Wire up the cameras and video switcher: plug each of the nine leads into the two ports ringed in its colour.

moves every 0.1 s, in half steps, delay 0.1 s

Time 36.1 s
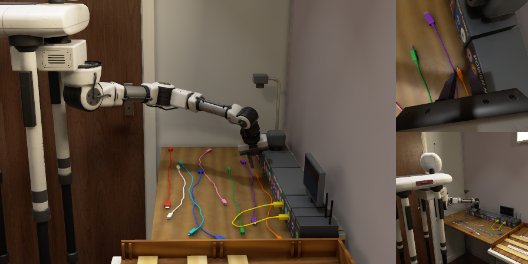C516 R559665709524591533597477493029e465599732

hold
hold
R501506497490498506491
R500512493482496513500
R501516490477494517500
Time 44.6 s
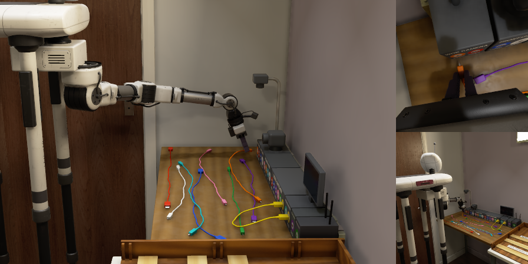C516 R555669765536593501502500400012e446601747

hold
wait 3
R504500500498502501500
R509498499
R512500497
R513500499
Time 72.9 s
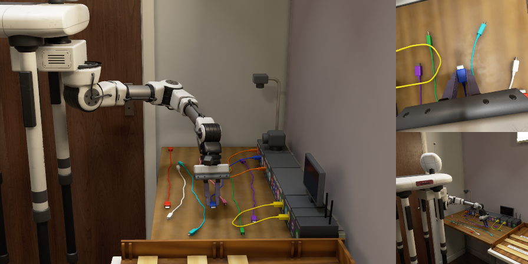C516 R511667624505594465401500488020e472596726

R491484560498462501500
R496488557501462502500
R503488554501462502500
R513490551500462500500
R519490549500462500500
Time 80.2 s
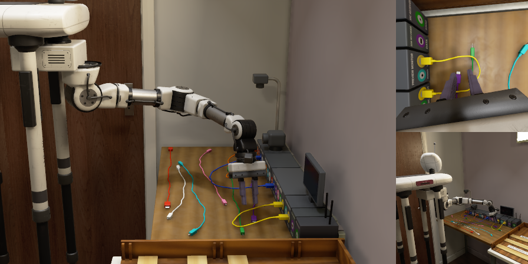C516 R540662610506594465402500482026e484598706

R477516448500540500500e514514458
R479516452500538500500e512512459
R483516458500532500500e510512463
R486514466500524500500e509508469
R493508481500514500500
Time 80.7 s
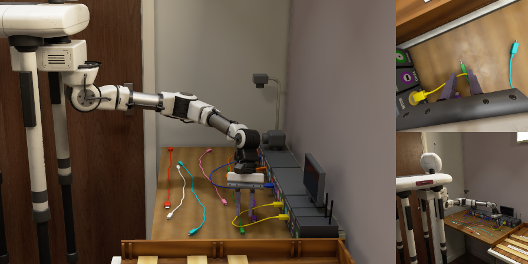C516 R534666597495594465401500515026e488602695

hold
hold
hold
hold
R499506491500488500494
R500516481500476500500
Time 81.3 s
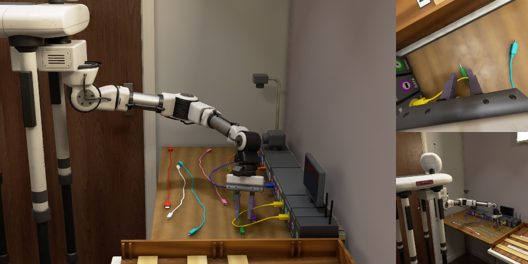C516 R534666596494594465402500518026e488602692

R500534477500474500500
R498548482500478500500
R499546494500486500500
R500532507e496510505
R500520519
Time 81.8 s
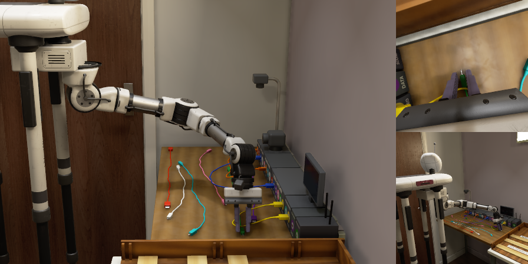C516 R533676592500594465400500500020e488607690

R499512522
R500506514
R499506510500500500480
hold
hold
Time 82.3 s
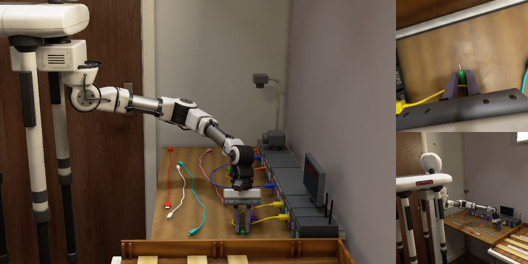C516 R533677595500593464400500500020e487608693

hold
hold
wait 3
R504488502
R503468501502496499500
R501450487500484500500
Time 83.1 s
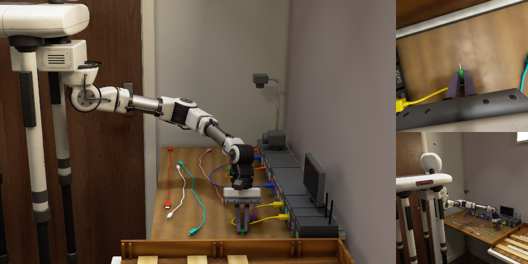C516 R534676596500593464400500499011e487607693

R502444477500474500500e508464495
R504458472500466500500e510466486
R505474471500462500500
R507484470500462500500
R511486472500462500500
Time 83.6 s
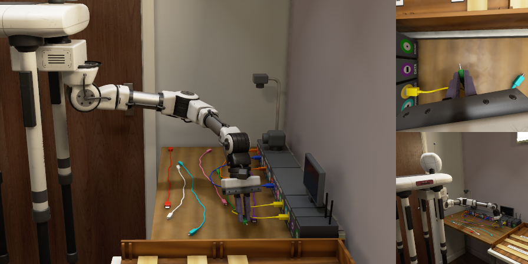C516 R534665589510594466404500472011e489600691

R511488472500460500500
R513490475500460500500e507482474
R514492477500460500500
R516492480500460500500
R519494481499460498500
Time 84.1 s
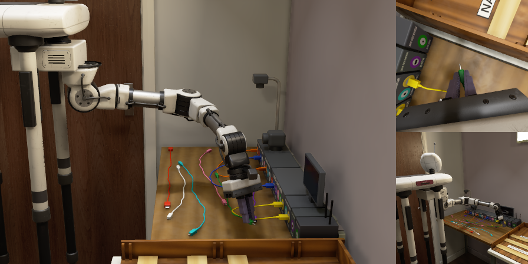C516 R537663583521594472420500440011e491597684

R520494483499462498500
R521496484500462500500
R523498483500460500500e506492456
R524500485500460500500e504492457
R525500487500460500500e503494456
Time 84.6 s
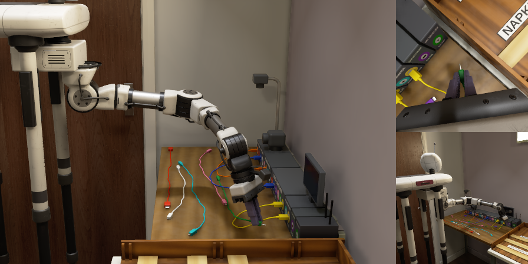C516 R543662578530594481447500415011e492595674

R526500489500462500500
R529500489499462498500
R530502491499460498500
R531506490500460500500
R539514490500462500500
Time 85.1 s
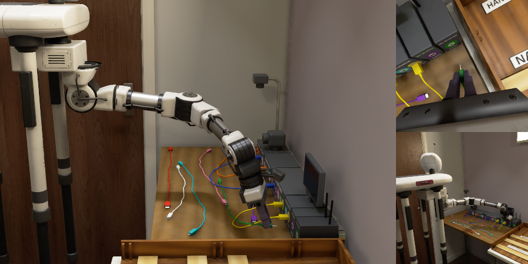C516 R550662575535594493481500402011e492595663

R543524494500466500500
R540530496500478500500
R532528499499490498500
R519518500
R510508501
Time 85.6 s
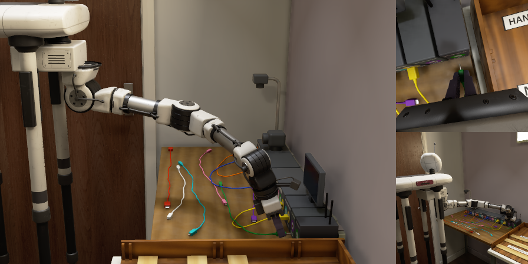C516 R560669574535594500502500400011e490599649

hold
hold
hold
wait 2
R506500499501498502500
R512500500
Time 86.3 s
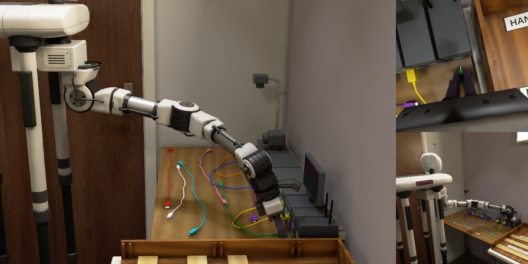C516 R561669574536593500502500400011e489600648

R512500500
R512500500
R512500500
R514500500
R514500500
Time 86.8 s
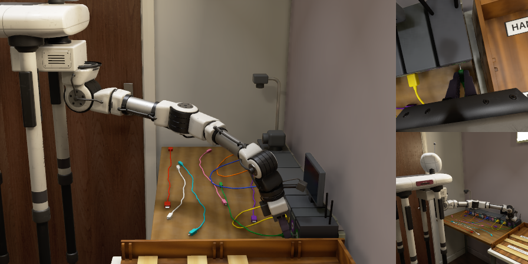C516 R564669574535594501502500400011e488600644

R514500500
R517500501501502497500
R519500500
R516500499500500496500
hold
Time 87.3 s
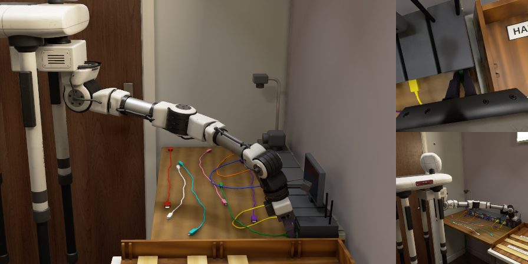C516 R567669574534594501502501400011e487600640

hold
R517502501499502494500
R520502502
R510500501500500496500e503492498
R500500500500500500510
